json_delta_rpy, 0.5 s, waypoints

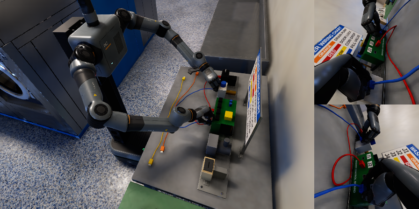R 679 -180 60, 59 1 -81, 36 89 27, 3, tips 11 30 123, 24 54 123, 6 45 64, -14 43 57. L 694 67 60, 57 -12 -81, -37 85 -38, 0, tips 7 -32 122, 24 -54 123, 6 -45 64, -14 -43 56. Camera 673 -764 844, -29 61 -74, 95 30 -13

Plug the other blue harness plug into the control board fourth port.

{"right": {"position": {"x": 0.4, "y": 0.1, "z": -1.1}, "rotation": {"roll": -0.1, "pitch": -0.4, "yaw": -0.3}, "grip": 0.00, "thumb": {"thumb_x": 9.8, "thumb_y": 36.1, "thumb_z": -16.0}, "index": {"index_x": -2.0, "index_y": -28.0, "index_z": -17.0}, "middle": {"middle_x": 0.0, "middle_y": -0.4, "middle_z": 0.1}, "ring": {"ring_x": 0.3, "ring_y": -1.0, "ring_z": 0.9}}, "left": {"position": {"x": 4.0, "y": -0.5, "z": -1.3}, "rotation": {"roll": 0.1, "pitch": -0.4, "yaw": 0.3}, "thumb": {"thumb_x": 12.8, "thumb_y": -35.2, "thumb_z": -15.1}, "index": {"index_x": -2.0, "index_y": 24.9, "index_z": -15.0}, "middle": {"middle_x": 0.0, "middle_y": 1.0, "middle_z": 1.3}, "ring": {"ring_x": 0.1, "ring_y": -0.2, "ring_z": 0.3}}}
